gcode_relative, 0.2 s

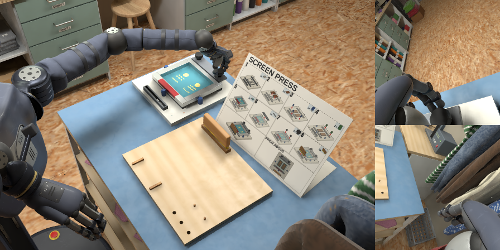R 362 -201 1199, 0 0 -100, 100 0 0, 96, tips 15 -12 123, 21 106 124, 4 106 125, -13 107 122, -28 104 102. L 602 659 947, 0 0 -100, -48 -88 0, 33, tips 15 -23 125, 23 -70 125, 6 -71 125, -10 -40 66, -21 -39 60. Base. Camera 659 -585 1933, -10 68 -72, 99 15 0

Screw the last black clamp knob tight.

T2 G91 G1 X0.6 Y-0.2 Z-0.1 A0.0 B0.1 C-15.1 S14.4
T2 M100 (thumb) 0.9 -13.0 -2.5
T2 M100 (index) -0.6 6.0 -1.1
T2 M100 (middle) 0.0 5.8 -1.6
T2 M100 (ring) -0.1 0.1 -2.3
T2 M100 (little) 0.2 0.1 -2.1
